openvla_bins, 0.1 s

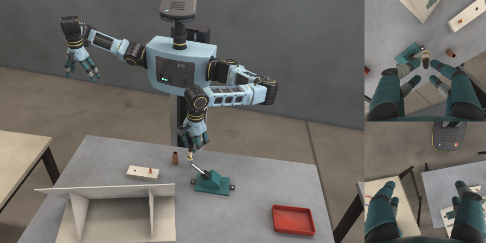R -433 -203 1259, -1 77 64, 94 23 -27, 112, tips 19 -66 131, 19 66 131, -19 66 131, -19 -66 131. L 44 90 1104, -1 77 64, -69 -47 56, 18, tips 18 17 131, 19 -17 131, -19 -17 131, -19 17 131. Base. Camera 972, 1 -77 -63

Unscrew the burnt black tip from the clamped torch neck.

128 128 128 128 128 128 255 128 128 128 128 128 128 128 128 128 128 128 128 129 130 125 128 162 156 41 128 128 128 128 128 128 128 128 128 128 128 128 128 128 128
